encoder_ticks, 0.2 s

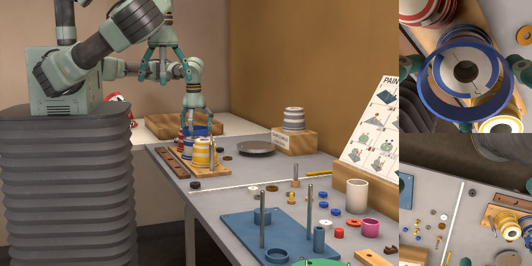R joints 117 41 -78 122 -102 130 130, 342 -171 370, 0 0 -100, 0 100 0, 142, tips 0 -82 147, 71 41 147, -71 41 147. L joints 80 51 -80 118 -136 118 42, 437 245 131, 1 2 -100, 96 26 1, 99, tips 0 58 147, 50 -29 147, -49 -28 146. Torso joints 383. Base. Camera 400 -1418 473, 3 98 -21, 100 -4 -2
3384,2519,1162,3436,882,3522,3529,142,0,-82,147,71,41,147,-71,41,147,2953,2626,1143,3389,503,3391,2521,99,0,58,147,50,-29,147,-49,-28,146,383,0,0,2048

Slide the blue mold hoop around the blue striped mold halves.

3384,2519,1162,3436,882,3522,3529,142,0,-82,147,71,41,147,-71,41,147,2958,2628,1144,3405,490,3391,2533,84,0,45,146,30,-19,145,-30,-18,145,383,0,0,2048
